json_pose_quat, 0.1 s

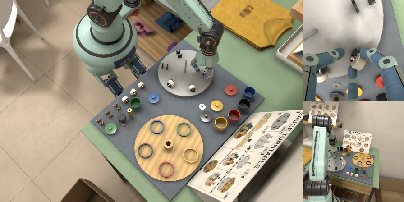R 422 138 69, -2 -1 -100, 85 52 -2, 32, tips 0 -26 147, 19 11 152, -22 10 149. Base. Camera 797 -463 1171, -36 27 -89, 71 70 -7
{"arm": {"position": [0.422, 0.138, 0.069], "rotation": [0.007, -0.488, -0.873, 0.010], "gripper": 0.032, "thumb": [0.000, -0.026, 0.147], "index": [0.019, 0.011, 0.152], "middle": [-0.022, 0.010, 0.149]}, "base": [0.000, 0.000, 0.000]}

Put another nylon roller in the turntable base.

{"arm": {"position": [0.421, 0.138, 0.061], "rotation": [0.006, -0.488, -0.873, 0.009], "gripper": 0.017, "index": [0.013, 0.011, 0.150], "middle": [-0.018, 0.010, 0.148]}}
